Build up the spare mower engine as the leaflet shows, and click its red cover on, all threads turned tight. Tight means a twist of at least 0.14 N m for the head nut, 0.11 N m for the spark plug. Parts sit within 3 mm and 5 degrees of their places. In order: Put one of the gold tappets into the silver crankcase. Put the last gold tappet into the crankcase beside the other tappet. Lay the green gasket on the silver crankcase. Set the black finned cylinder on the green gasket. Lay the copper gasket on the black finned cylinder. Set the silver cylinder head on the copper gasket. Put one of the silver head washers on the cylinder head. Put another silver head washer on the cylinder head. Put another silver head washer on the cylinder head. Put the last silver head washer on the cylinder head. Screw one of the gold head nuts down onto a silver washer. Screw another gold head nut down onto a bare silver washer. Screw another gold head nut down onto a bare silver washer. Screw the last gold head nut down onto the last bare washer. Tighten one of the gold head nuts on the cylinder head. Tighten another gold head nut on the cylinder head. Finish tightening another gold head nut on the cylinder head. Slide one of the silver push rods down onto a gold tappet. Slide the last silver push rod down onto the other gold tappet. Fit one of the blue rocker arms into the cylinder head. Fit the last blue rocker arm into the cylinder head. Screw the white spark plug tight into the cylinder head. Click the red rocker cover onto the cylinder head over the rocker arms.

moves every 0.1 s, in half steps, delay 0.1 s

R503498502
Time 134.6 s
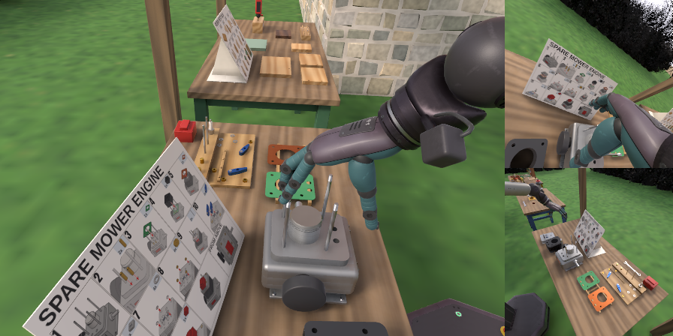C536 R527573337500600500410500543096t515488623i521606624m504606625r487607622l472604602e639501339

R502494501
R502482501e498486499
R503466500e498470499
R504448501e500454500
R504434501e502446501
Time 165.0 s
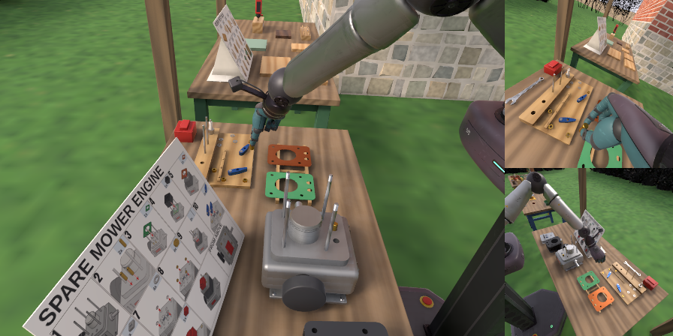C536 R503613447474597502505500600001t515535624i516557625m506544565r490542558l479541552e555506363

R632498431
R628500429
R626500425
R624500421
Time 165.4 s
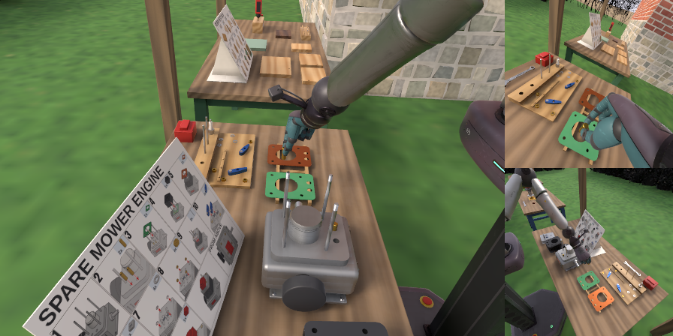C536 R527613434474597502505500600001t515535624i516557625m506544565r490542558l479541552e563499352

R619498415
R612498407500502500500
R603500399
R585500386
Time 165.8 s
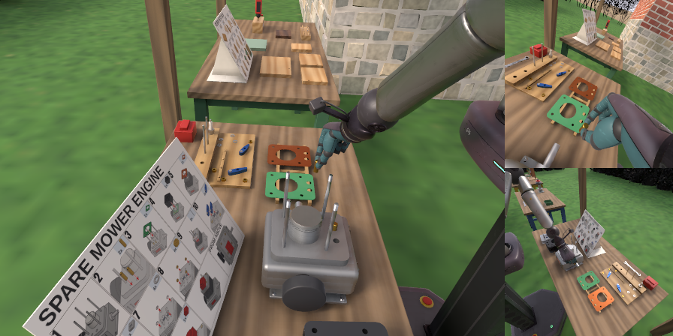C536 R543613422474597502505500600001t515535624i516557625m506544565r490542558l479541552e574496339

R565500377
R533500369
R502500365501502498500e653540407
R479502363e637544427
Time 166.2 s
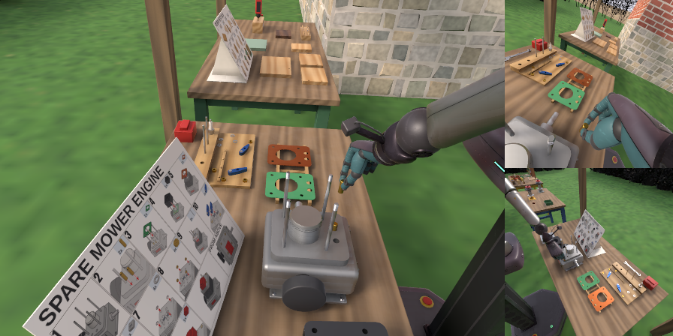C536 R554613400474597502506499600001t515535624i516557625m506544565r490542558l479541552e595499320

R465508365e612548445
R468520385
R473534410
R485540445
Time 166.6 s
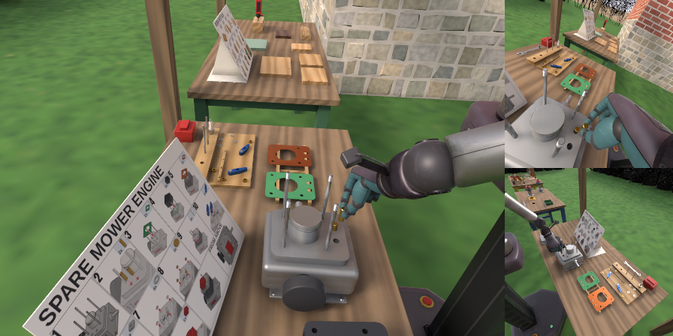C536 R550614381475597503507498600001t515535624i516557625m506544565r490542558l479541552e615507310

R492538473498500499500
R499526492
hold
hold
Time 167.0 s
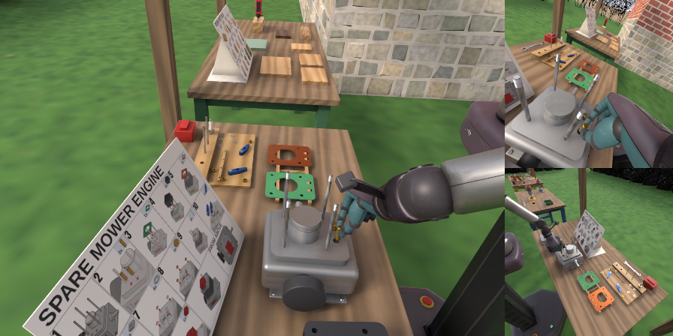C536 R548620374475597503507499600001t515535624i516557625m506544565r490542558l479541552e616513307

hold
hold
hold
hold
R500498503
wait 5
R500502503499500502500
R499506504
